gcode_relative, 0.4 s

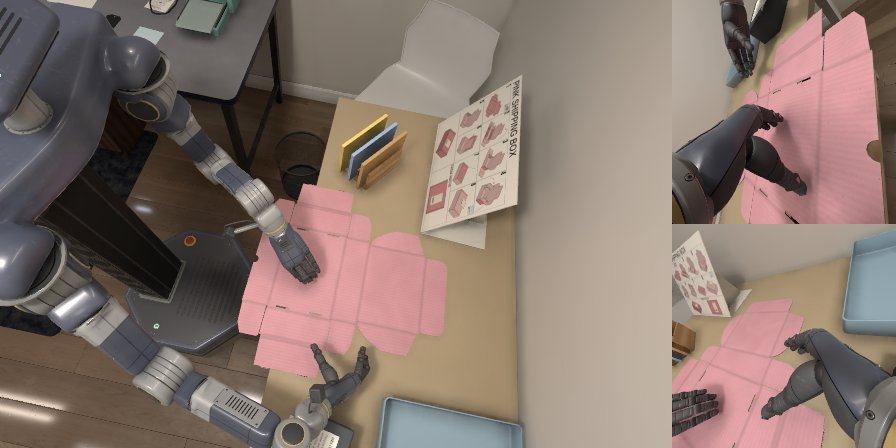R 603 -199 853, -23 81 -54, 97 14 -22, 96, tips 15 -12 123, 21 105 124, 4 106 125, -13 107 122, -28 104 102. L 449 11 804, 25 18 -95, -61 80 0, 96, tips 15 12 123, 21 -106 124, 4 -106 125, -13 -107 122, -28 -104 102. Base. Camera 550 -302 1753, -2 42 -91, 98 19 7

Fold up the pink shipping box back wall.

T1 G91 G1 X12.6 Y3.6 Z-4.1 A6.0 B1.4 C-0.1 S96.0
T2 G91 G1 X-1.5 Y-0.4 Z-9.7 A-0.4 B-7.5 C-0.1 S96.0
